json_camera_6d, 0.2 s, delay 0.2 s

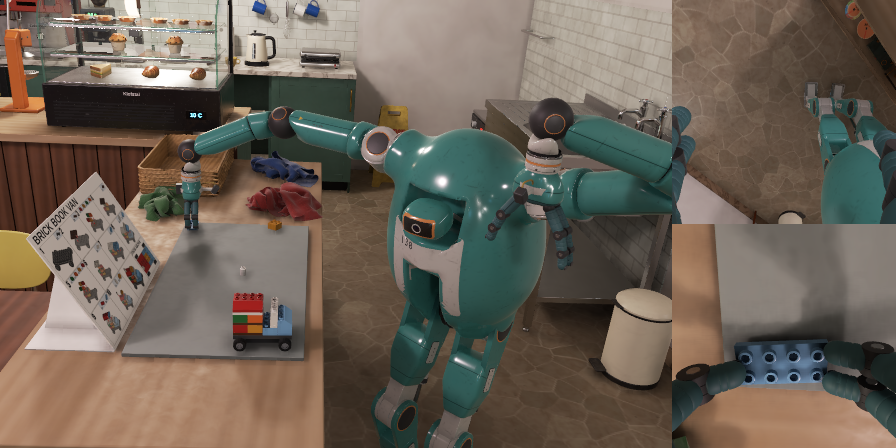R -445 0 1952, -5 92 39, 14 39 -91, 50, tips 0 -34 132, 12 34 134, -12 33 134. L 349 40 1144, -5 92 39, -72 -30 62, 126, tips 0 75 145, 12 -74 147, -12 -74 147. Base. Camera 807, 5 -92 -39
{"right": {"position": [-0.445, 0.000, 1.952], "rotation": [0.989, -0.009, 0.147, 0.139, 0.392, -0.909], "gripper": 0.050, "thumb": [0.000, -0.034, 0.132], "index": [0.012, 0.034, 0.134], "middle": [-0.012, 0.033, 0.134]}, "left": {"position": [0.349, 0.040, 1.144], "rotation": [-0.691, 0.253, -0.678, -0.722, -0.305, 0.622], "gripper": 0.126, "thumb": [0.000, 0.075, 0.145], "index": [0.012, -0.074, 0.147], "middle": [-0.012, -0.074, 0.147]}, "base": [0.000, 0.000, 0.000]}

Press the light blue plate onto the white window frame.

{"right": {"position": [-0.416, -0.004, 1.893], "rotation": [0.989, -0.010, 0.146, 0.138, 0.392, -0.910], "gripper": 0.035, "thumb": [0.000, -0.029, 0.130], "index": [0.012, 0.030, 0.133], "middle": [-0.012, 0.030, 0.133]}, "left": {"position": [0.349, 0.040, 1.144], "rotation": [-0.691, 0.253, -0.678, -0.722, -0.305, 0.621], "gripper": 0.126, "thumb": [0.000, 0.075, 0.145], "index": [0.012, -0.074, 0.147], "middle": [-0.012, -0.074, 0.147]}, "base": [0.000, 0.000, 0.000]}
